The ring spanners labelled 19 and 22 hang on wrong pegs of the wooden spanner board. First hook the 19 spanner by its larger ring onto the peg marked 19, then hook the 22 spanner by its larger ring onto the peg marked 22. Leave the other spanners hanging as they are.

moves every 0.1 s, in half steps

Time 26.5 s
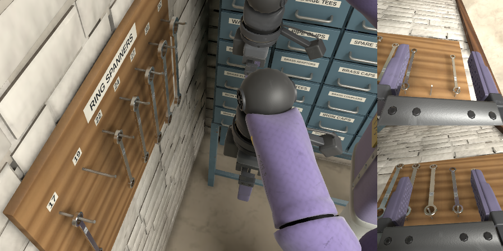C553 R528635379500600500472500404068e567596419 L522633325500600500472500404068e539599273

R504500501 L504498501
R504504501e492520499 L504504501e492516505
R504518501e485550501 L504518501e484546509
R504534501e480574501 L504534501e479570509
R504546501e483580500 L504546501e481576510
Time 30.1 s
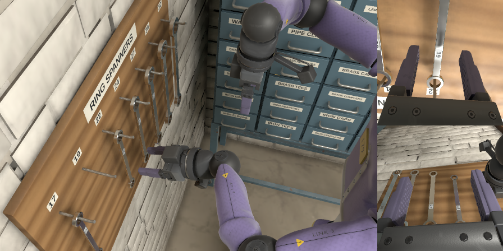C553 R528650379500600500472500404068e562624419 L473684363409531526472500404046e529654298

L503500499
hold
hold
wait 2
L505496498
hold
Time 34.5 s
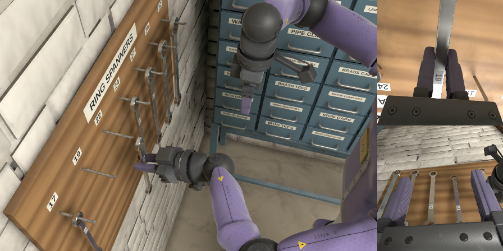C553 R529650379500600500472500404068e562624419 L469681360409531527471500404013e529652294

L490500430
L483498430
L481498437
L485498454
L490496469e503492486
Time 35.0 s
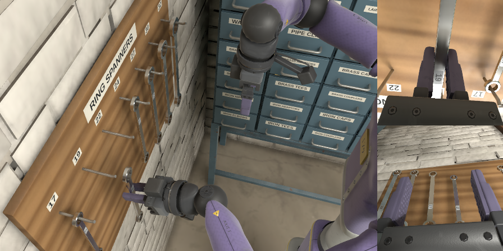C553 R528650379500600500472500404068e562624419 L465682343409531527471500404013e532651281

L497496486e500492496
Le496496505
L504498501
hold
hold
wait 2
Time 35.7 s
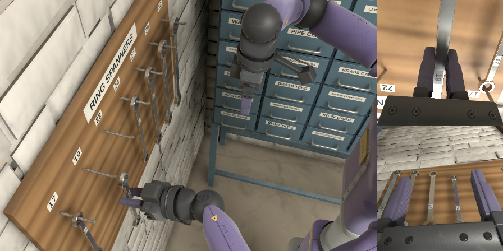C553 R528650379500600500472500404068e562624419 L463682341409531527472500404013e532649280

L506498502
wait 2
L504496501
hold
L499496502
L493498506498498499500
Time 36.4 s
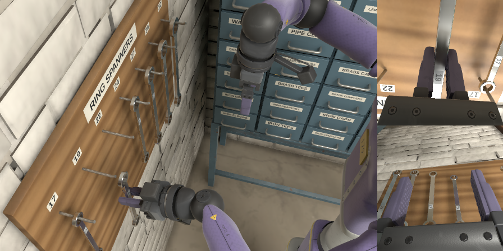C553 R528650379500600500472500404068e562624419 L463681341409531527472500404013e532650280

L486498510
L479496509
L475496510
L473498509
L475500510
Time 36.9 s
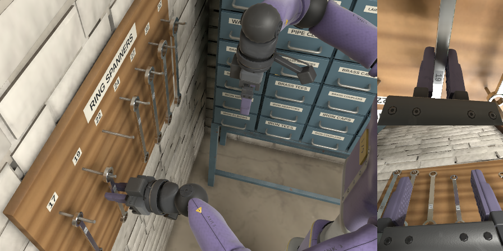C553 R528650379500600500472500404068e561624419 L456682343409531526472500404013e530650286

L478502507
L485506505
L492508504
L499508502
hold
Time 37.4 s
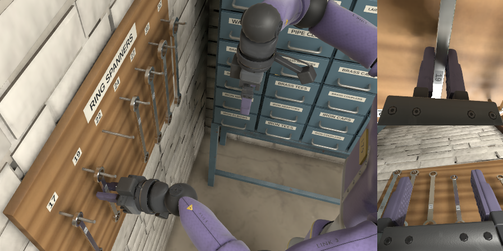C553 R528650379500600500472500404068e562624419 L451684345409531526472500404013e529651291

hold
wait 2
L504500501500500500533
hold
hold
L504498500
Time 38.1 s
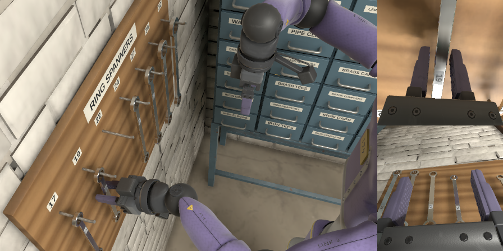C553 R528650379500600500472500404068e561624419 L451684345409531526472500404030e529651291

hold
hold
hold
hold
L516498497
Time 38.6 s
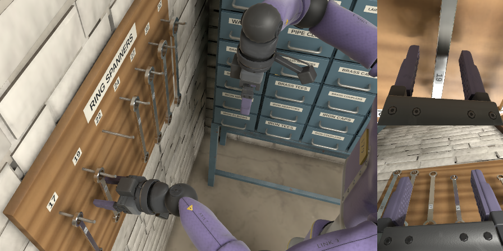C553 R528650379500600500472500404068e562624419 L451684345409531526472500404046e529651291

L535498492
L559498490e509498469
L581500494e513500464
L578500519e505506491
L558500556e492512533
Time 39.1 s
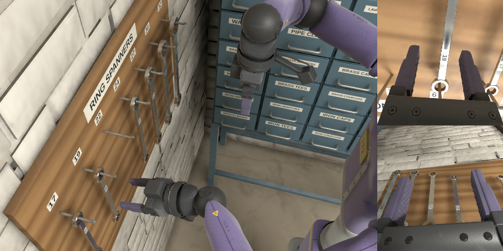C553 R529650379500600500472500404068e562624419 L466684344409531526472500404046e532652283

L541500586e484516567
L531500595e483512579
L529500594
L528498591
L530498586
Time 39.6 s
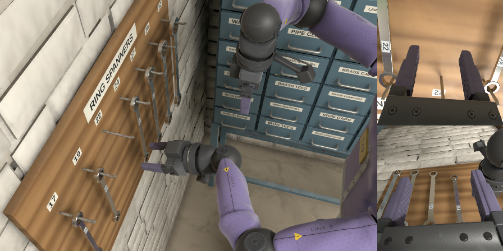C553 R528650379500600500472500404068e561624419 L474684369409532526473500404046e529656303

L528498579e508506582
L522498566e510500570
L516498549e510500553
L511498528
hold
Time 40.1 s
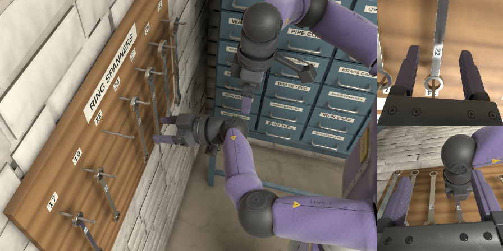C553 R529650380500600500472500404068e562624419 L479684386409532526473500404046e531657319

hold
hold
L503498497501500503500
L501498498
L489498502
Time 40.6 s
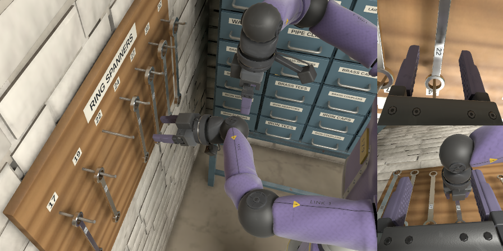C553 R529650379500600500472500404068e562624419 L479684386408530526473500404046e531657319

L473496505
L462496505
L459496508502502501500
L464496506
L473496505
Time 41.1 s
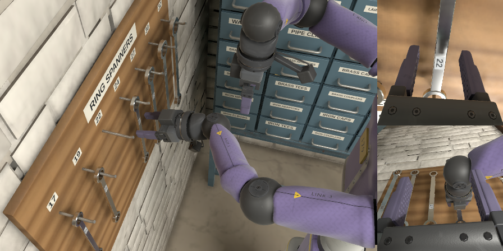C553 R528650379500600500472500404068e562624419 L468684389408530527472500404046e533656325

L482498502
L490498498500500500460
L495496496500500500460
L499496497500500500460
L503498497500500500460
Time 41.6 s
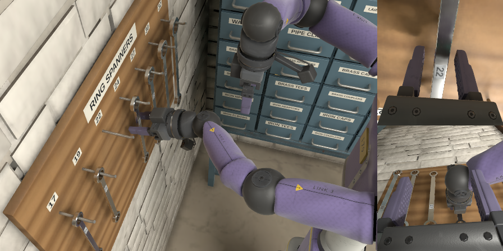C553 R529650379500600500472500404068e562624419 L464684390409530527472500404034e534655329

L504498495500500500473
hold
hold
hold
hold
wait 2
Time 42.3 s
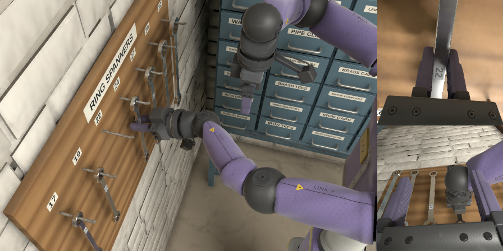C553 R529650379500600500472500404068e562624419 L464684390409530527472500404015e534655329

L505498491
hold
hold
hold
hold
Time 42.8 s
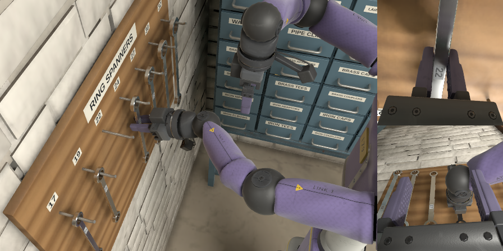C553 R529650379500600500472500404068e562624419 L464684390409531527472500404015e534655328

L507490492
L512484492
L519482490
L528486487
L537490486e492496482
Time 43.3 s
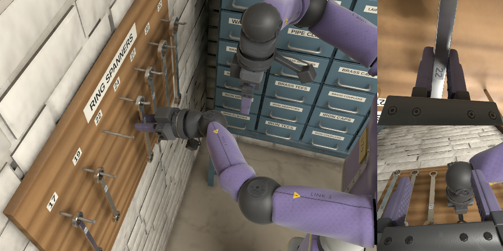C553 R528650379500600500472500404068e562624419 L467682389409531527472500404015e532655324

L539494487e493496485
L539496487
L535498485
L521498472
L508498456
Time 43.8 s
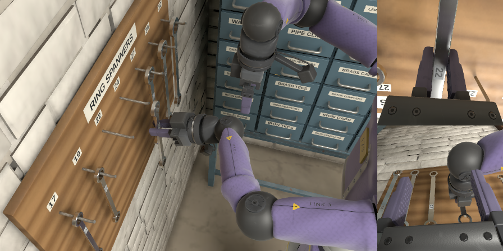C553 R529650379500600500472500404068e562624419 L476681384409531527472500404015e530655317

L496498441
L488498429e491494443
L482498427e494490442
L481498435e497492450
L485498449
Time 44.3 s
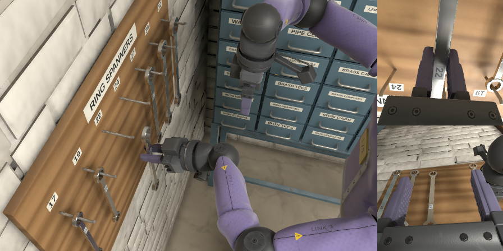C553 R528650379500600500472500404068e562624419 L472682367409530527472500404015e528654301

L489496466
L496496483
hold
hold
hold
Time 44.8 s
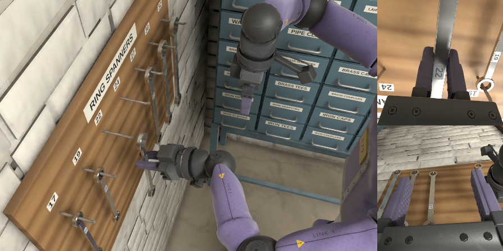C553 R528650379500600500472500404068e562624419 L470681363409530527472500404015e528653297

hold
hold
L504498500
L504498501
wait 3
L497496503
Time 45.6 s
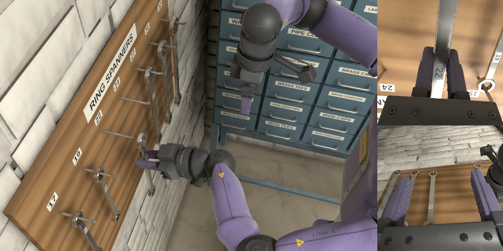C553 R528650379500600500472500404068e562624419 L470682363409530527472500404015e528653297

L487496506499500497500
L480496508
L478496509
L473498509
L471498508
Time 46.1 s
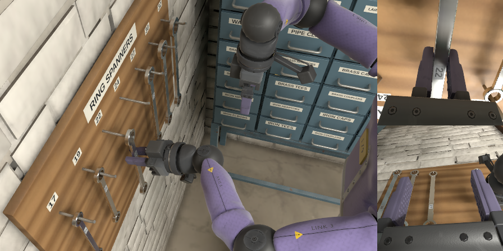C553 R528650379500600500472500404068e562624419 L463682366409532527472500404015e528653302

L474500505
L481504506
L488508504
L496510500
L503506499
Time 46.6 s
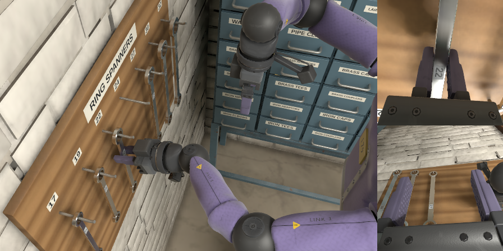C553 R528650379500600500472500404068e562624419 L457684368409532527472500404015e528654307

hold
L505500498
hold
R503500499 L504500500499500502531
hold
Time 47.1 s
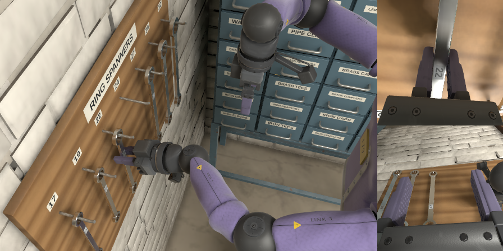C553 R528650379500600500472500404068e561624419 L457684367409531527472500404015e528654307

L505500498500500500500
L505498498
hold
hold
hold
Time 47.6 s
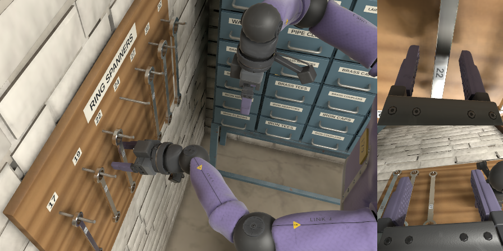C553 R528650379500600500472500404068e561624419 L457684368409531527472500404046e528654307

hold
L508498496
L524498492e498496493
L544498486499500502500e499498478
L565496480e503504465
L581498477e505506459
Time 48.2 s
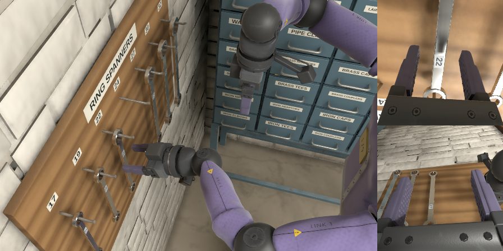C553 R528650379500600500472500404068e562624419 L466684365409531526472499404046e529654301

L582500475e506506462
L574500479
L559500486
L540500489
L522500493
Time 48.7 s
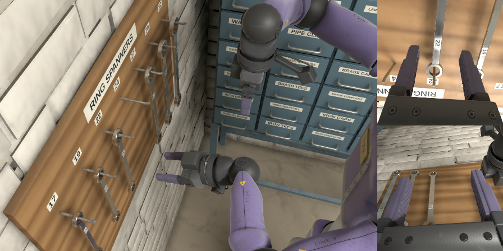C553 R528650379500600500472500404068e561624419 L483684360409531526472500404046e530656293

hold
hold
hold
hold
hold
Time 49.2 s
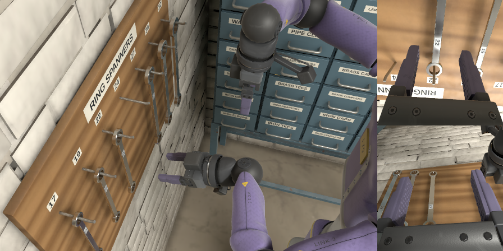C553 R528650379500600500472500404068e561624419 L484684360409531526472499404046e530657293

hold
hold
hold
